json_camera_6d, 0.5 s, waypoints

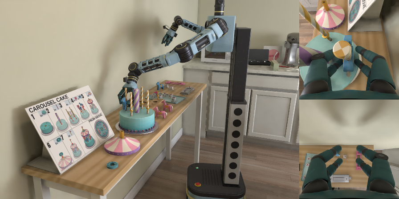R 136 -486 2404, -46 77 44, 39 -27 88, 34, tips 19 -25 131, 19 25 131, -19 25 131, -19 -25 131. L -136 22 1595, -23 92 -33, -91 -8 41, 28, tips 19 22 131, 19 -22 131, -19 -22 131, -19 21 131. Base. Camera 1483, 0 -96 -29
{"right": {"position": [0.136, -0.486, 2.404], "rotation": [-0.799, -0.575, 0.176, 0.390, -0.273, 0.880], "gripper": 0.034, "thumb": [0.019, -0.025, 0.131], "index": [0.019, 0.025, 0.131], "middle": [-0.019, 0.025, 0.131], "ring": [-0.019, -0.025, 0.131]}, "left": {"position": [-0.136, 0.022, 1.595], "rotation": [-0.351, -0.395, -0.849, -0.907, -0.080, 0.413], "gripper": 0.028, "thumb": [0.019, 0.022, 0.131], "index": [0.019, -0.022, 0.131], "middle": [-0.019, -0.022, 0.131], "ring": [-0.019, 0.021, 0.131]}, "base": [0.000, 0.000, 0.000]}

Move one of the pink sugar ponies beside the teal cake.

{"right": {"position": [0.136, -0.485, 2.404], "rotation": [-0.799, -0.576, 0.176, 0.390, -0.272, 0.880], "gripper": 0.034, "thumb": [0.019, -0.025, 0.131], "index": [0.019, 0.025, 0.131], "middle": [-0.019, 0.025, 0.131], "ring": [-0.019, -0.025, 0.131]}, "left": {"position": [-0.128, -0.104, 1.565], "rotation": [-0.400, -0.405, -0.822, -0.873, -0.104, 0.476], "gripper": 0.032, "thumb": [0.019, 0.024, 0.131], "index": [0.019, -0.024, 0.131], "middle": [-0.019, -0.024, 0.131], "ring": [-0.019, 0.024, 0.131]}, "base": [0.000, 0.000, 0.000]}
